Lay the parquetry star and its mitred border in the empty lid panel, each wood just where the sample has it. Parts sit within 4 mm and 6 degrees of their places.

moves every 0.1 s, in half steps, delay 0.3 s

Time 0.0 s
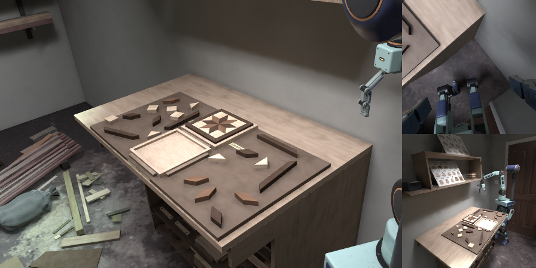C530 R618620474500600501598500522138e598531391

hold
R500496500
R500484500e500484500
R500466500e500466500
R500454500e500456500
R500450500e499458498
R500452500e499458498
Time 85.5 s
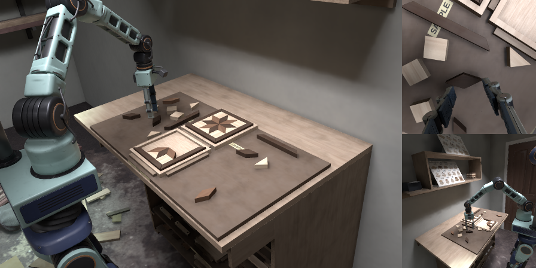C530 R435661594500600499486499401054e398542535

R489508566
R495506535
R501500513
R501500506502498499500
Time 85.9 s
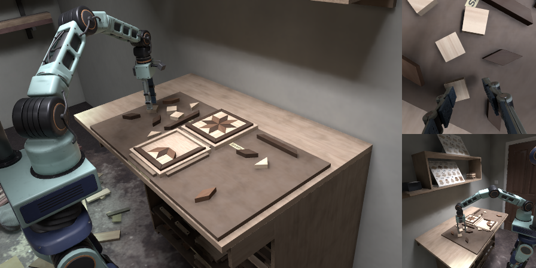C530 R431662620499600498486498401054e399560546

hold
R500500500
hold
R500508500
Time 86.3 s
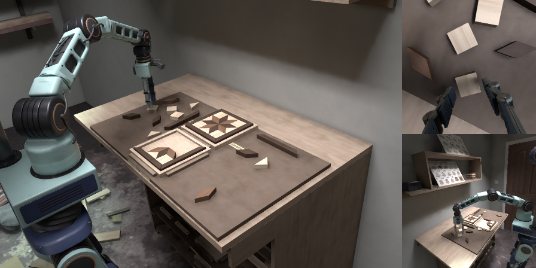C530 R430663624500600499487499401054e400564548

R500518500
R500524500
R500522500
R500516500
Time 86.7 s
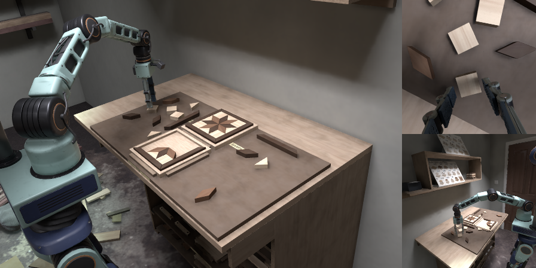C530 R430664624500600499487499401054e400564548

R500508500
hold
R500502500500502500481
hold
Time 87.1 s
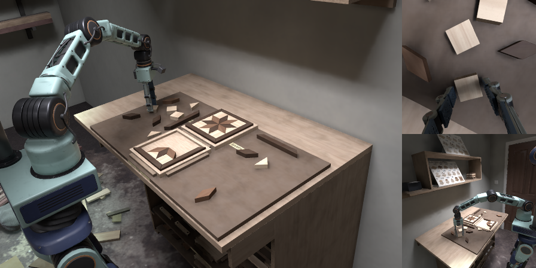C530 R430668624500600499487499401054e400567549

R500500500
hold
hold
hold
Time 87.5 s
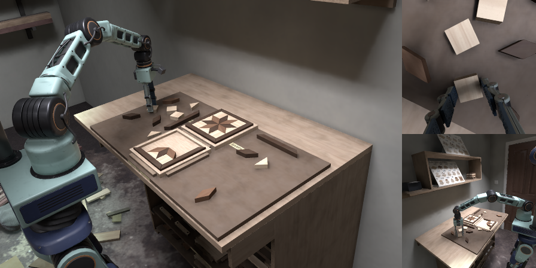C530 R430669625500600499486499401044e400567549

R500498500
R500484500
R501470497
R500462488500496500500
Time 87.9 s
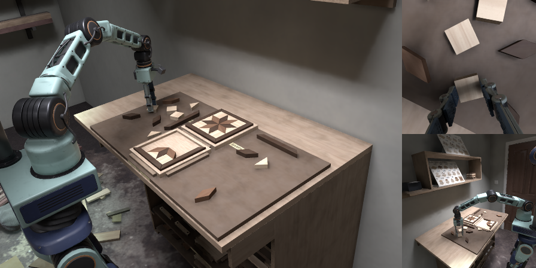C530 R430669624500600499486499401043e400567549

R502464471500492500500
R506470437500484500500
R510482403498476501500
R510492380498470501500
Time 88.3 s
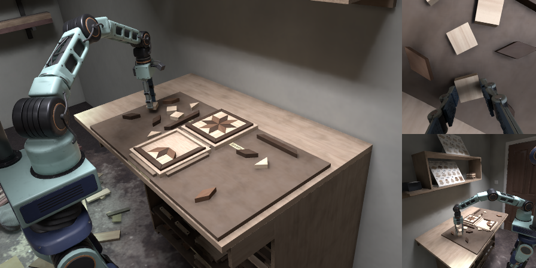C530 R430663623500600499487499401043e399563548

R510498371498466501500e499414436
R510500366498466501500
R510500366497468502500
R510500366496468500500
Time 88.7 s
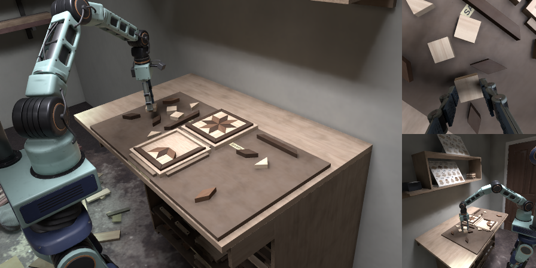C530 R432659608500600500501500400043e399544537

R509502369496466500500
R509502369498466501500
R512504370498468501500
R509504378497470502500
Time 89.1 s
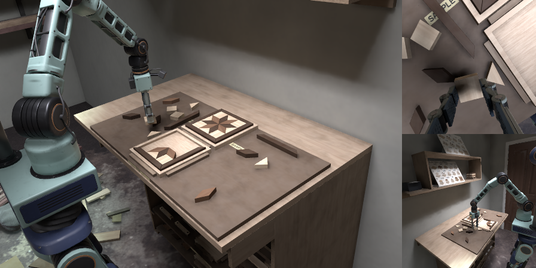C530 R434659576500600501529500404043e400528522

R506506393497474502500
R504506426498482501500
R502504462497490499500
R501502486
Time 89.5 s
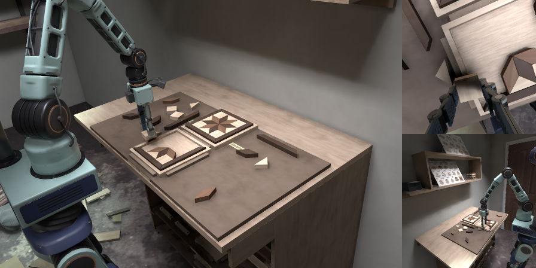C530 R436660548500600501552500415043e404519507

hold
R500500500500500500500
hold
hold
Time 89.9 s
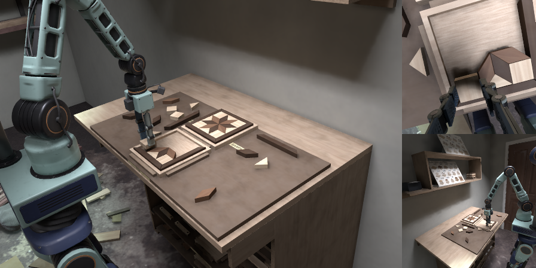C530 R436661537500600499560499420043e405517502

R500504500
R500508500
R500510500
R499510498
R501510497
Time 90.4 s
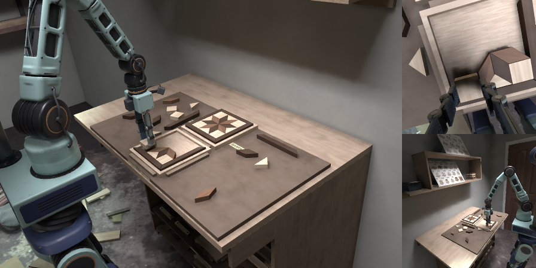C530 R436661537500600499560499420043e405517502

R501510497
R501510497
R498508497
hold
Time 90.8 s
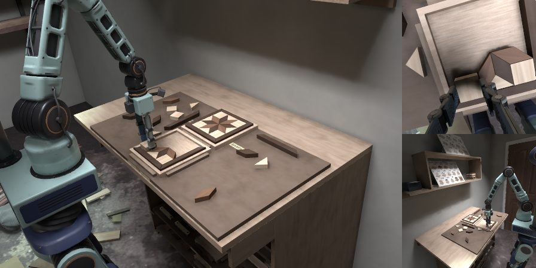C530 R436663537500600499560499420043e407518504

R500502500
hold
R500500500500500500510
R500500500500500500506
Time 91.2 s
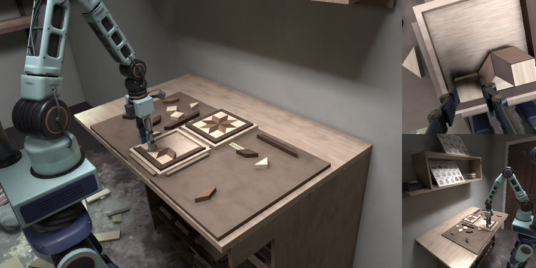C530 R436665536500600499560499420043e407519504

hold
R500500500
hold
hold
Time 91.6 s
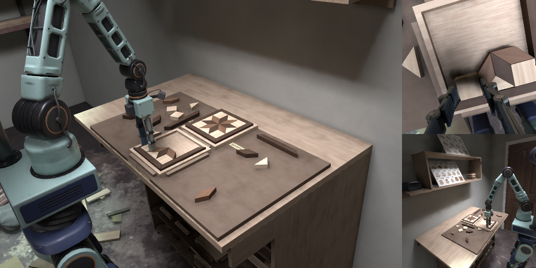C530 R436665536500600499560499420049e407519505

R500494500
R497486504
R492482518500502500500
R486482540500504500492
R475488569500508500500
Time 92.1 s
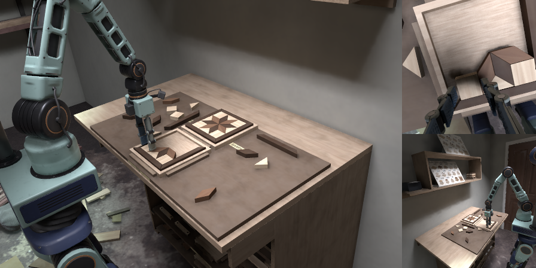C530 R436664536500600499560499420049e407519504

R465494593500510500500
R460498605500512500500
R459500606502512499500
R459500606502512499500
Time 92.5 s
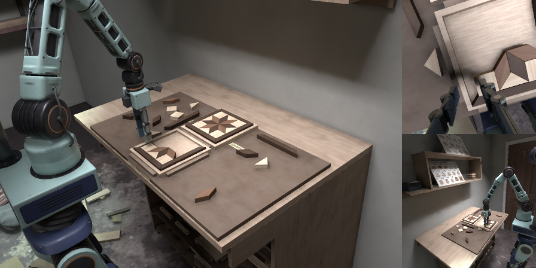C530 R432661547500600499556499417041e404519506

R459500606501512502500
R458502609503512501500
R458502609502512499500
R457502607502512499500
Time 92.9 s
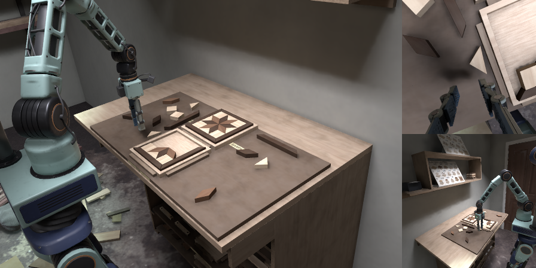C530 R423660571500600499549499413041e398525517

R460506605503512501500e472552552
R463508597503510501500
R465510589502508499500
R477510561502506499500
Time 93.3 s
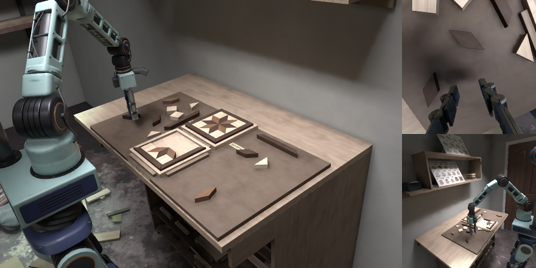C530 R414661594500600499540499408041e393534529

R488508532503504501500
R497502511
hold
hold
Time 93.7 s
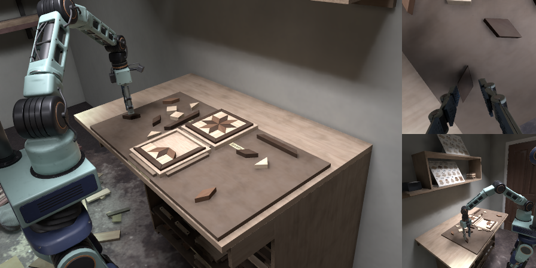C530 R408663610501600499535498406041e388546539

hold
R501508502
R501518502
R503524501
R502522499
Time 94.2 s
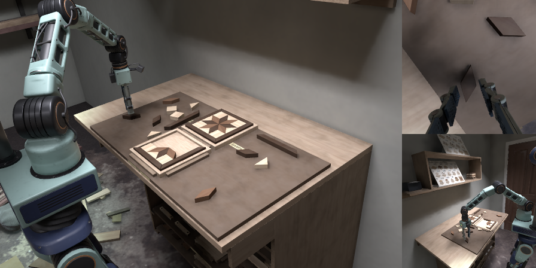C530 R407663611500600500534500406041e388547540

R500516500
R500508500
R500504500
R500502500500500500481
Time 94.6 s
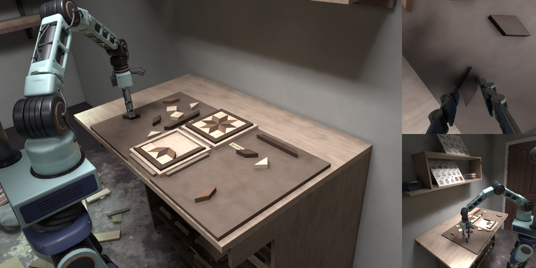C530 R408667611500600500534500406041e389549541

R500500500
hold
hold
hold
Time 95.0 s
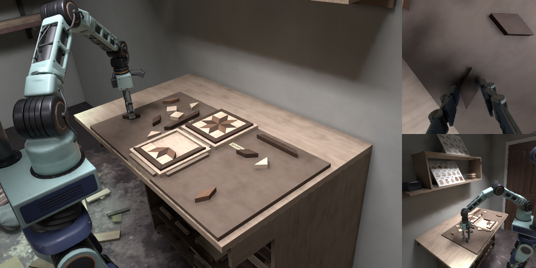C530 R408669611500600500534500406040e389550542

hold
R500498500
R500486500500500500490
R502470499
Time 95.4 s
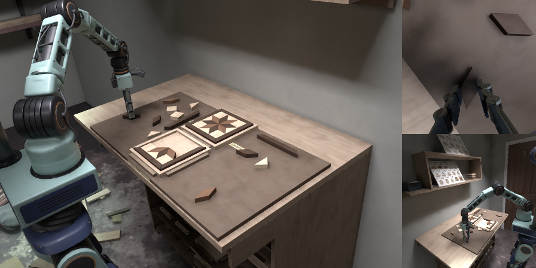C530 R408669611500600500534500406030e389550542

R506460490500502500500
R511462475500504500500
R528472448500510500500
R546484419498516501500
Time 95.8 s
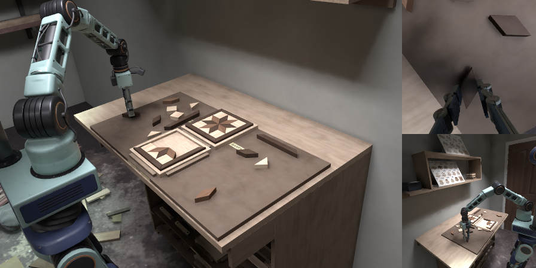C530 R408665611500600500534500406030e389548541

R555492402498520501500
R559498393498522501500
R558500391497522499500
R558500391497520499500
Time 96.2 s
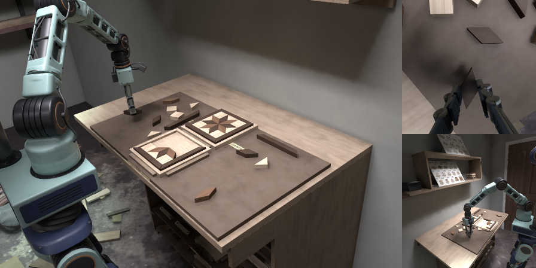C530 R414659601500600500528500404030e390538533

R559498393498520501500
R560500391498522501500
R560502391499522498500
R558502394499522498500
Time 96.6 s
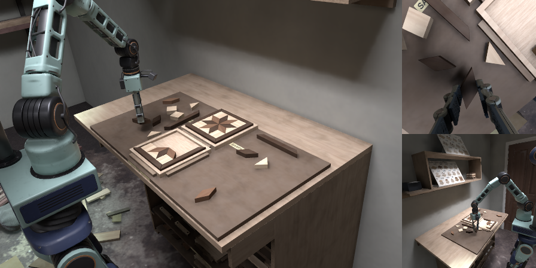C530 R426659577500600500512500401030e395528523

R553504399497520499500
R548504411498518501500
R535504439498512501500
R517504470
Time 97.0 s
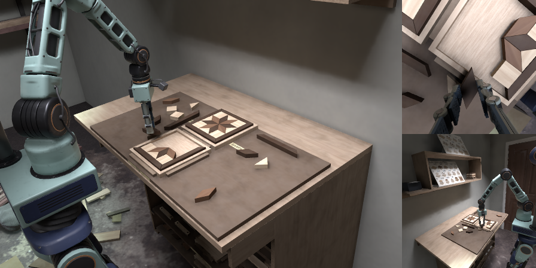C530 R439660554500600500496500400030e401522513

R507504487499502498500
hold
hold
hold
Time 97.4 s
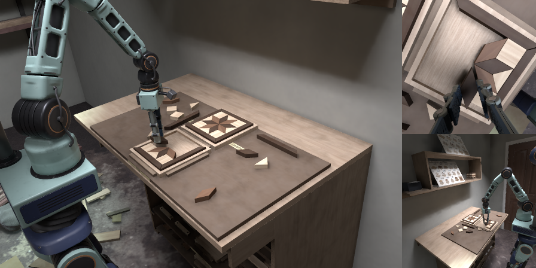C530 R447660540499600500486500401030e406520508

hold
R500504500
R500508500
R500510500
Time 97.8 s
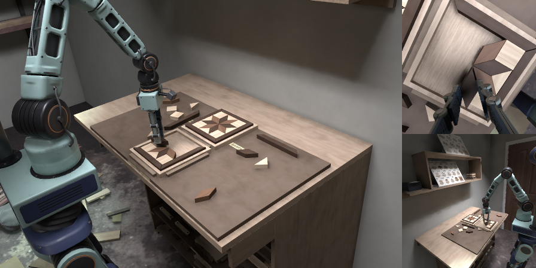C530 R447661539500600500486500401030e406520508

R498510501
R498510501
R499510498
R499510498
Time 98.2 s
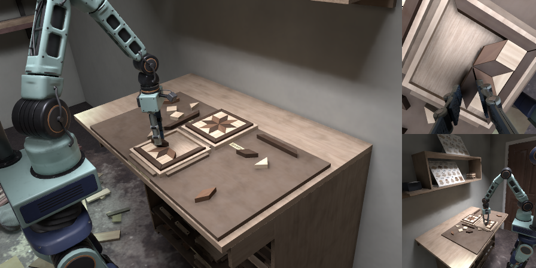C530 R447662539500600500486500401030e407521509

R499508498
hold
R501502497
hold
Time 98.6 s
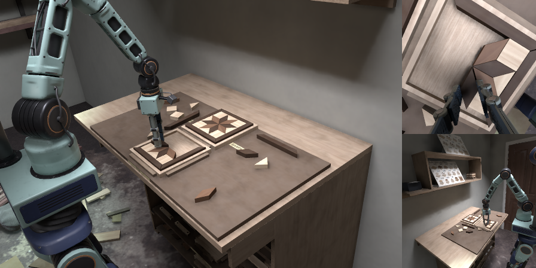C530 R447665539500600500486500401030e408522510

R500500500500500500510
R498500501500500500506
hold
hold
